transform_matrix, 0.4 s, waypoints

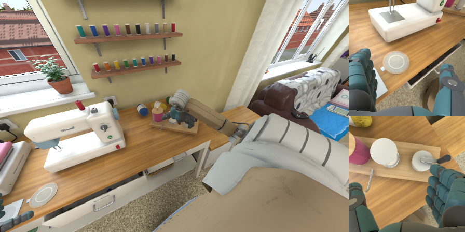R 453 -500 155, 26 -35 -90, -79 -61 1, 155, tips 0 -118 167, 43 63 184, 14 63 184, -14 63 184, -43 63 184. L 604 337 109, 39 -73 -56, -82 -56 16, 156, tips 0 97 180, 43 -93 183, 14 -93 183, -14 -93 183, -43 -93 183. Camera 78 -60 700, 53 -53 -66, -71 -71 0
right matrix: 0.554 -0.790 0.262 0.453 -0.710 -0.613 -0.347 -0.500 0.434 0.006 -0.901 0.155; gripper: 0.155; thumb: 0.000 -0.118 0.167; index: 0.043 0.063 0.184; middle: 0.014 0.063 0.184; ring: -0.014 0.063 0.184; little: -0.043 0.063 0.184
left matrix: 0.431 -0.815 0.386 0.604 -0.397 -0.556 -0.731 0.337 0.810 0.162 -0.563 0.109; gripper: 0.156; thumb: 0.000 0.097 0.180; index: 0.043 -0.093 0.183; middle: 0.014 -0.093 0.183; ring: -0.014 -0.093 0.183; little: -0.043 -0.093 0.183

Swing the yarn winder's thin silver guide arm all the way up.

right matrix: 0.607 -0.788 -0.102 0.445 -0.788 -0.580 -0.206 -0.482 0.104 0.205 -0.973 0.071; thumb: 0.000 -0.118 0.166; index: 0.043 0.063 0.183; middle: 0.014 0.063 0.183; ring: -0.014 0.063 0.183; little: -0.043 0.063 0.183
left matrix: 0.430 -0.815 0.387 0.604 -0.397 -0.556 -0.731 0.337 0.811 0.161 -0.563 0.109
